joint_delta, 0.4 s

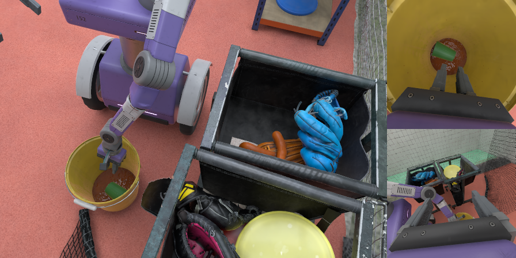R joints 1 8 -12 128 62 56 47, 396 -86 886, 27 86 -42, 96 -29 3, 94. L joints 16 118 16 54 57 -23 87, 445 14 227, 26 -12 -96, -11 -99 9, 26. Torso joints 8. Camera 796 402 1361, -47 -10 -88, -27 96 4

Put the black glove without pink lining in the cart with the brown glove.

L534392531697365424599500
